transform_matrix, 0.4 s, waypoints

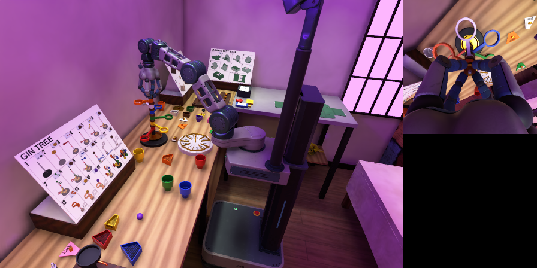R 641 -58 299, 0 0 -100, -99 -13 0, 21, tips 0 -20 156, 20 0 157, 0 20 157, -20 0 157. Base. Camera 102 1100 802, 17 -84 -51, -97 -23 4
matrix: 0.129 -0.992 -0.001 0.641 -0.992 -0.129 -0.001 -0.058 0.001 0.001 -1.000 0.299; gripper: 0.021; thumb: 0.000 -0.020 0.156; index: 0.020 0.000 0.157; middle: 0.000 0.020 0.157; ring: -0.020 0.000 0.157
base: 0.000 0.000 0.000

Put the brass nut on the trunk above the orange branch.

matrix: 0.134 -0.991 -0.002 0.641 -0.991 -0.134 -0.001 -0.058 0.000 0.002 -1.000 0.298; gripper: 0.047; thumb: 0.000 -0.033 0.156; index: 0.033 0.000 0.157; middle: 0.000 0.033 0.157; ring: -0.033 0.000 0.157
